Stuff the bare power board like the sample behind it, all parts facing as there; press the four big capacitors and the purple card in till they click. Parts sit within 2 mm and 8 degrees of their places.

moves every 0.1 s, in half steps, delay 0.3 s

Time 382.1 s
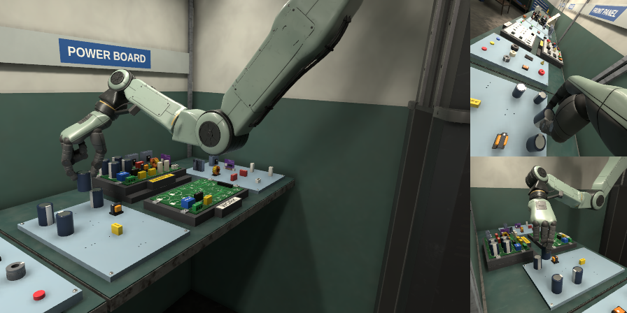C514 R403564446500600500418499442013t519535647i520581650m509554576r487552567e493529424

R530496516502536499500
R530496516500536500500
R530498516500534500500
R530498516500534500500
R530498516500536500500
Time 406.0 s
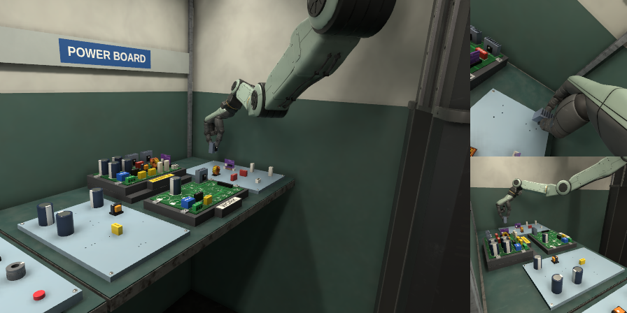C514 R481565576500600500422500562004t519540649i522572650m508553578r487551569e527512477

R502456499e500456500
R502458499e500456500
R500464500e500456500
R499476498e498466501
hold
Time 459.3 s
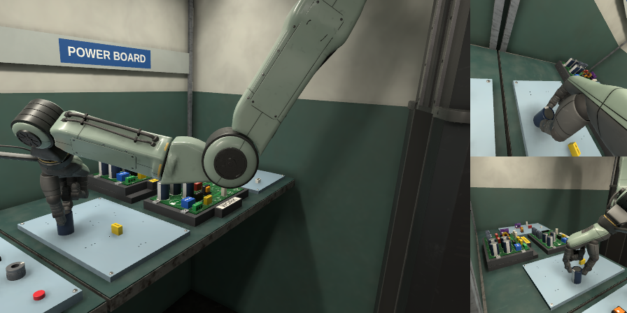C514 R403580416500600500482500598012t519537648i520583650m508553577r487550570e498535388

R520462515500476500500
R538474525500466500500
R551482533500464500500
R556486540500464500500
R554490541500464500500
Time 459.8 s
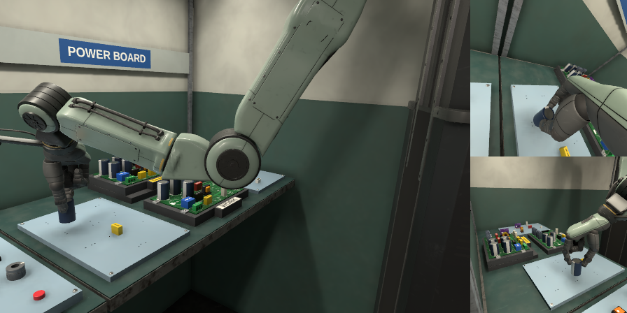C514 R405572418500600500473500596012t520537647i520583649m508554576r486551567e501536390

R554494538500464500500
R554494538501464502500
R556496540501464502500
R557496541500464500500
R556498540500464500500
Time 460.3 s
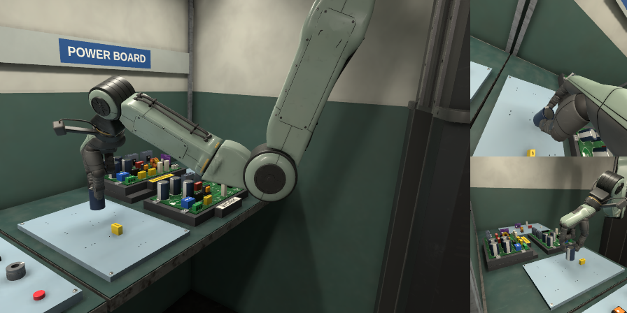C514 R420568428500600500442500581012t520537647i520583649m508554576r486551567e520543394

R556500540502464499500
R556500540502466499500
R556500540500466500500
R556502540500464500500
R556504540500464500500
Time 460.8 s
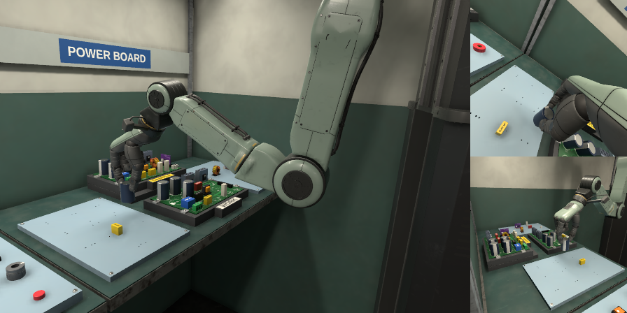C514 R435568439499600500417499556012t520537647i520583649m508554576r486551567e535546394

R556506540500464500500
R556508540499464498500t506546476
R551510536499464498500
R543512532502464499500
R533514524502462499500
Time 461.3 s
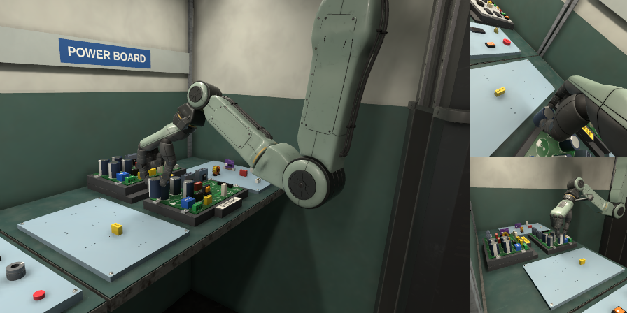C514 R451568450498600500403498524012t520537647i520583649m508554576r486551567e540546395

R520514515499464498500
R508510509499472498500
R504506502t505545477
hold
hold
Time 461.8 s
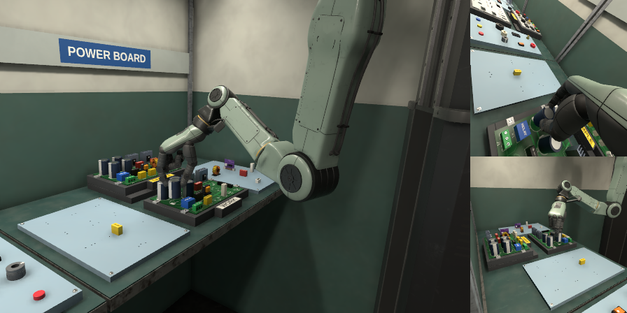C514 R461572458498600499401498489012t520537647i520583649m508554576r486551567e538546401

R499498498500500500500
R498500501500498500500
R501504504498496501500
R502506503497496502500
R503508501
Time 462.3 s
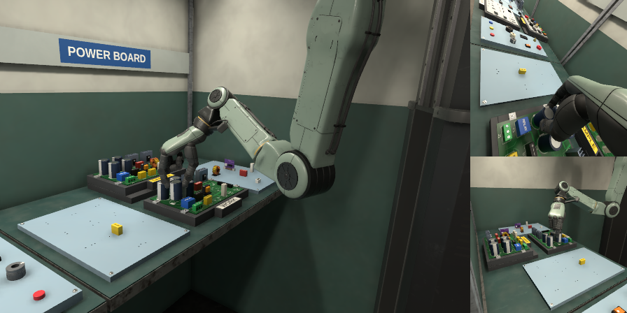C514 R462573458499600499401499483012t520537647i520583649m508554576r486551567e537545402

R502510499
R502510499
R502512499
R502514499
R502518499
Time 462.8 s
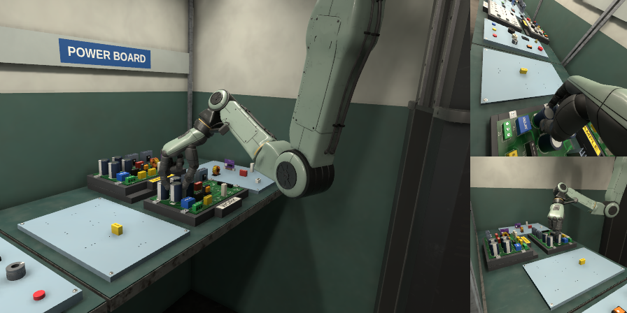C514 R462574458498600497402497481012t519538647i520583649m508554576r486551567e537545403

R502520499
R502522499
R503526498t506543479i511445472
R502524496t508546476i511447474
R502528496
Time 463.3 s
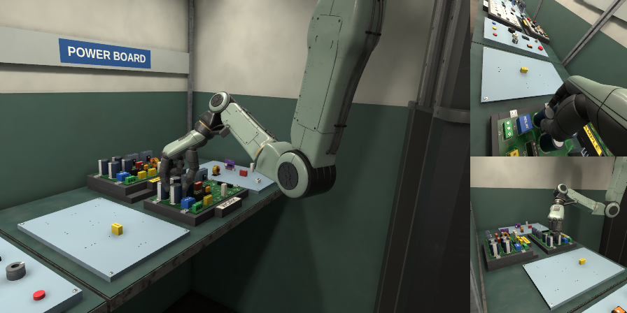C514 R462575458497600498402497481011t519538647i520584649m508554576r486551567e538545402

R502530496
R497500499499500498500
hold
hold
hold
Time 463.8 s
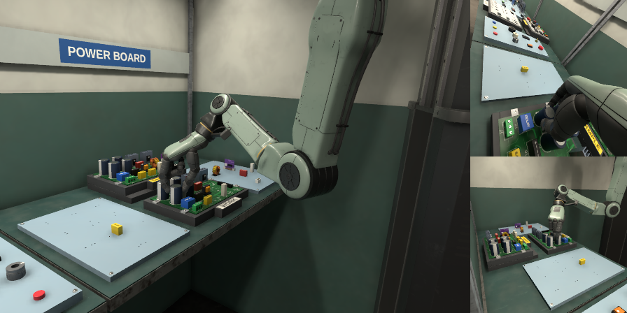C514 R463577458496600498402496481010t519540646i520586649m508554576r486551567e538545402

hold
hold
R498500501
hold
hold
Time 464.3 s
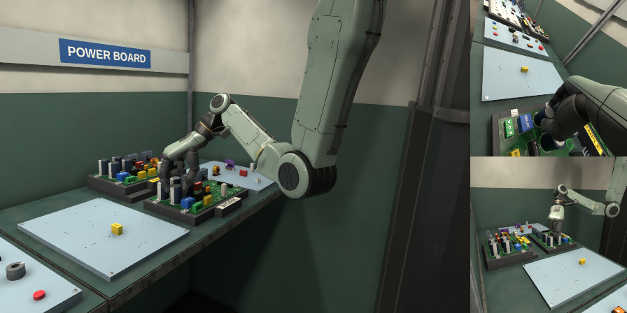C514 R463576458497600498402497481011t519540646i520586649m508554576r486551567e538546402

hold
Rt504531487i506462487
Rt501508498i501490499
Rt500499500i500501500
R500502500
Ri500501499
Rt500501500i500501500
R500494500t500500499i500501500
R499472498499500498500i500501500
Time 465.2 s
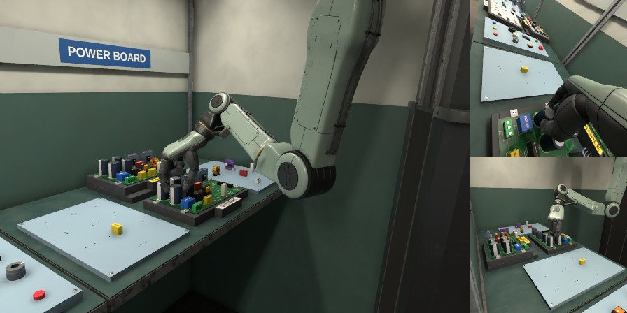C514 R462576458497600498402497481015t519537647i519587649m508554576r486551567e538545402

R494454492499496498500
R478454471502490499500t501493502i500501501m500499514r501497513
R460466447502482499500i500497501
R447480427500472500500i501493501
R440494417500468500500i501490500
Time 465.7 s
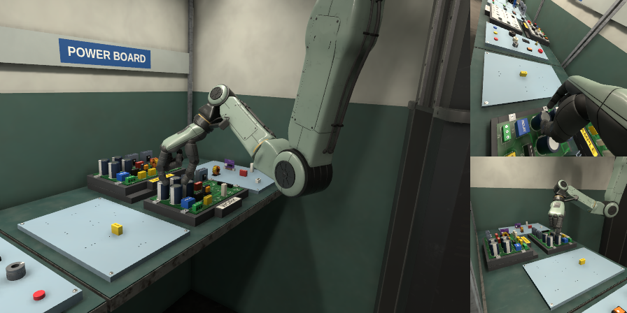C514 R461569457498600498402497479016t519536646i519589649m508553577r486551568e536545404

R436504415500466500500t500504500i500497500
R436512415500466500500t502520496i502484496m500500497r500500497
R439522416500466500500t500500501i500499500m499500500r500500499
R442532421500466500500t500498501i500499501m500500501r500500501
R452540436500468500500t500502500i500497500m500500501r500500501
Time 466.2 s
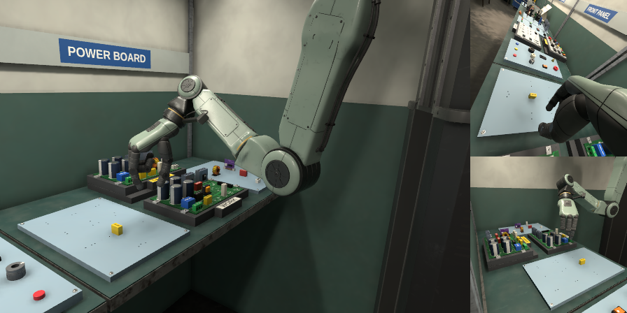C514 R446566436500600499412499452016t520532648i520581650m508552590r487548580e530544404

R467544455499468503500t502526491i504476491m500500497r500501497
R482540476499474503500t500499500i500501500m499500500r499500500
R491530489499482503500m500500501r500500501
R498516497498490501500t499487504i498512504
hold
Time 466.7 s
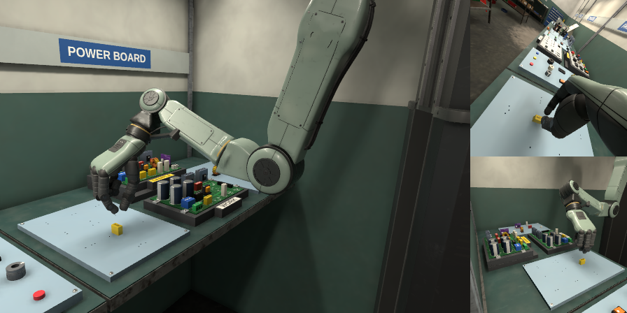C514 R433576418501600500431501428000t521549645i523564646m508552588r487549578e522543403

R501500502500500500500
hold
hold
R500518500500504500500
R501532502500508500500t500503500i500499500
R503532501t500506500i500496500
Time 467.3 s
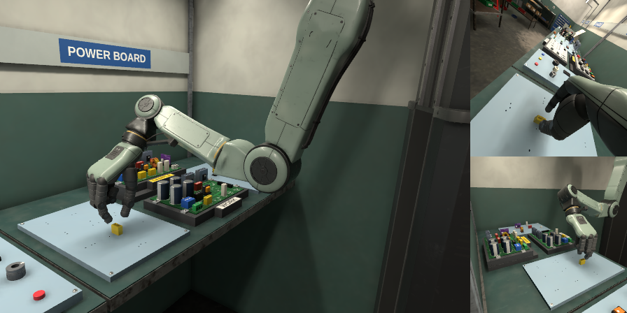C514 R433579418500600500436500423011t520535649i521577650m508553589r487549579e521542404

R500524500t500506500i500496500
R500514500t500506500i501495500
Rt500505500i501495500
Rt500505500
Rt500504498i500496498
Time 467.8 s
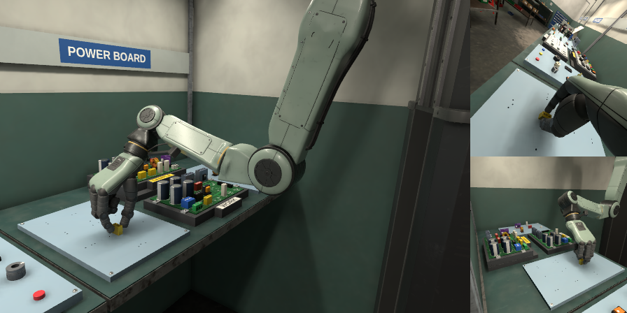C514 R433586418500600500433500426003t520541649i521573650m508553589r487549579e523543403

Rt501511496i501490496m500500497r500500497
Rt502518493i503483493m500500496
R500496500i503483494r500500496
R500476500i503483494m500500496r500500497
R501456502500502500500m500500496r500500497
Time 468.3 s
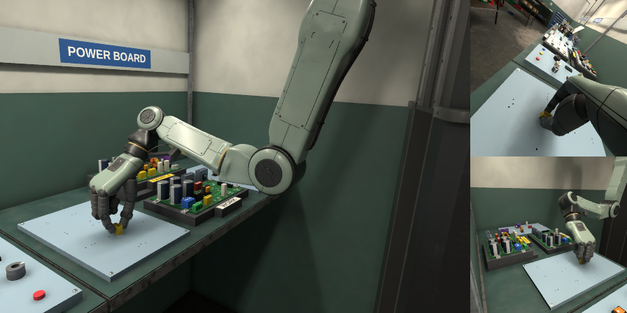C514 R433586418500600500433500426000t520544648i521571650m508553588r487549578e523543403

R511448509500516500500m500500496r500500497
R522452519500530500500m500500496r500501497
R537458530500534500500m500500496r500501497
R549464542500536500500
R556472547500536500500m500500497r500501497
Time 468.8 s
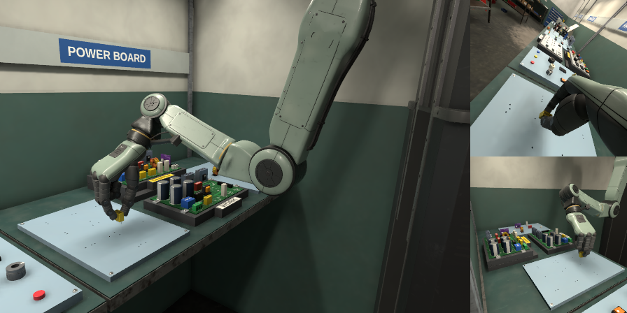C514 R434577420500600500427500432000t520544648i522571650m508553582r487549573e524543403

R557478549500536500500
R557482549500536500500m500501498
R559486549500536500500r500501499
R559490549500536500500
R559492549502536499500
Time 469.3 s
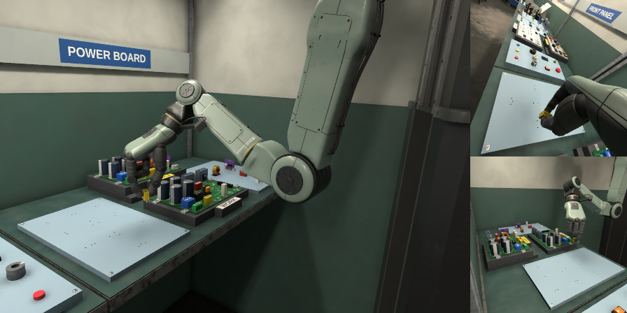C514 R449568431499600499408499461000t520544648i522571650m508553577r487551568e535546399

R561494551502534499500
R559498552502534499500
R559502552502536499500
R561506551499536498500
R559510549502536499500
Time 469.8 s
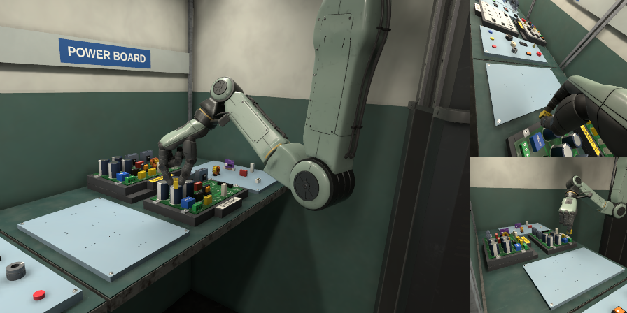C514 R465565445497600500400497494000t520544648i522571650m508554576r487551568e544546392

R558514550502536499500
R557524549502536499500
R553532546502536499500
R542538534502536499500
R529542522502536499500
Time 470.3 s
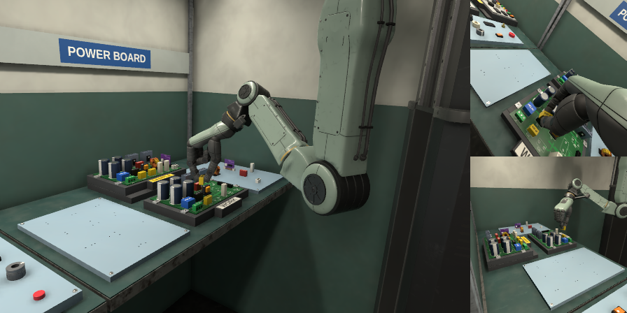C514 R481568459497600500404497529000t520544648i522571650m508554576r487551568e548546386

R515538512502536499500
R506528506502532499500
R501516502502520499500
R498506501
hold
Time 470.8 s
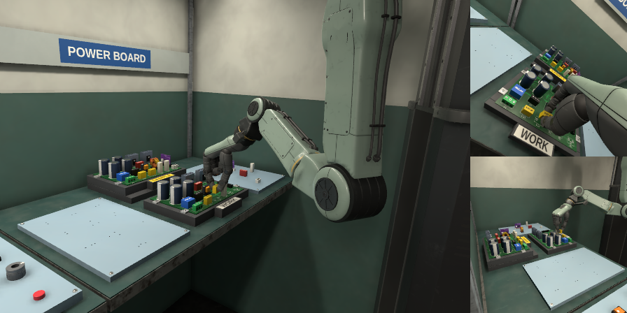C514 R490577466497600501420497559000t520544648i522571650m508554576r487551568e551546377

hold
hold
hold
R502502499
hold
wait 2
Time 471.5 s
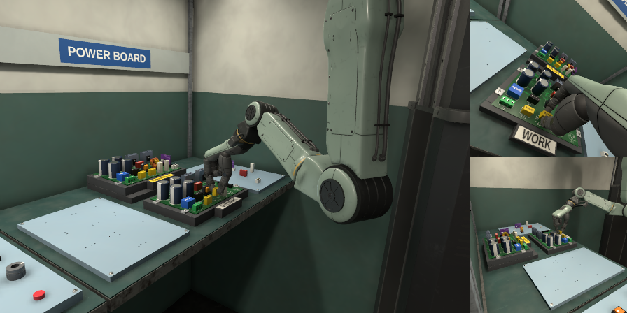C514 R490579467498600502423497564000t520544648i522571650m508554576r487551568e553545375

R499502498
R499504498
R502506499
R502506499501500502500
R500508500
R500508500
R500508500
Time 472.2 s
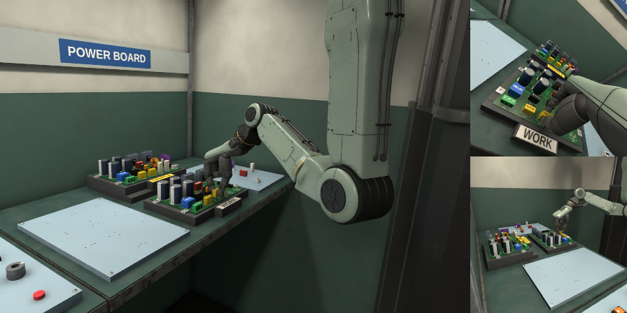C514 R490580466498600502423497564000t520544648i522571650m508554576r487551568e553545374

R500508500
R500508500
hold
R500502500
hold
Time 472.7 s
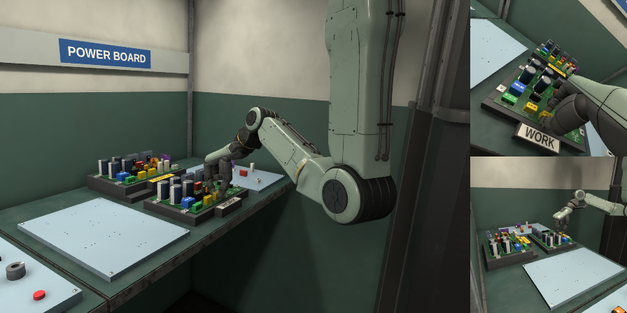C514 R490582466497600502423496564000t520544648i522571650m508554576r487551568e553545373

hold
Rt501508497i501491497
Rt500501500i500499500
Rt500499500i500501500
hold
Ri500501500
Rt500499500i500501500
Rt501498500i500502500
hold
